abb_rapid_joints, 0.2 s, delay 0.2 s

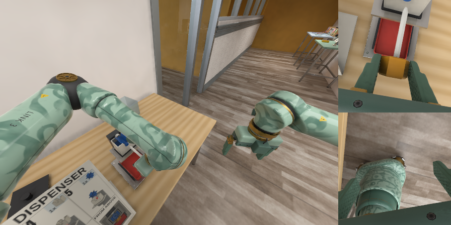R joints 86 53 -76 122 -136 120 -153, 421 -221 223, 0 0 -100, 0 -100 0, 110. L joints 103 16 -109 128 128 -134 -137, 362 133 194, 26 47 -84, 87 -49 0, 40. Torso joints 285. Base. Camera 171 12 608, 75 11 -66, 15 -99 0
T_ROB_R: MoveAbsJ [85.8,53.2,-75.9,122.2,-136.0,119.5,-152.9], vmax, fine, tool0;
T_ROB_R: g_MoveTo 110.0;
T_ROB_L: MoveAbsJ [103.4,16.0,-108.9,128.4,128.0,-134.4,-136.5], vmax, fine, tool0;
T_ROB_L: g_MoveTo 40.4;
Set_torso [284.7];
Set_base [0.0,0.0,0.0];

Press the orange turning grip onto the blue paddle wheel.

T_ROB_R: MoveAbsJ [85.5,53.2,-76.0,122.0,-136.1,119.3,-152.9], vmax, fine, tool0;
T_ROB_L: MoveAbsJ [101.5,21.6,-107.5,129.6,126.2,-136.9,-138.9], vmax, fine, tool0;
T_ROB_L: g_MoveTo 30.5;
Set_torso [286.4];
